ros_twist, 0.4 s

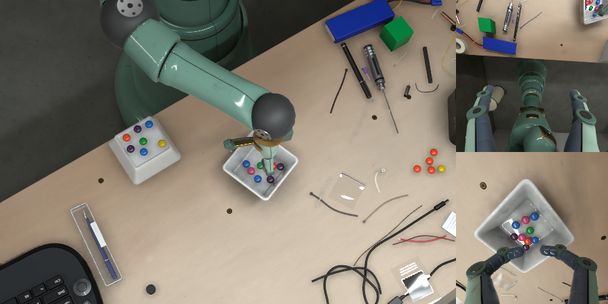R 521 -174 56, 0 0 -100, -95 33 1, 16, tips 0 -14 85, 0 13 85. L 342 17 269, 0 0 -100, 0 -100 0, 83, tips 0 50 96, 0 -49 97. Camera 778 -457 1112, -26 21 -94, 54 84 4

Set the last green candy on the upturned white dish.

right_twist: {linear: {x: 0.004, y: 0.000, z: -0.045}, angular: {x: 0.00, y: 0.00, z: 0.00}}
right_gripper: {position: 0.016}
right_thumb: {thumb_x: 0.000, thumb_y: 0.000, thumb_z: 0.000}
right_index: {index_x: 0.000, index_y: 0.000, index_z: 0.000}
left_twist: {linear: {x: 0.000, y: 0.000, z: 0.000}, angular: {x: 0.00, y: 0.00, z: 0.00}}
left_gripper: {position: 0.083}
left_thumb: {thumb_x: 0.000, thumb_y: 0.000, thumb_z: 0.000}
left_index: {index_x: 0.000, index_y: 0.000, index_z: 0.000}
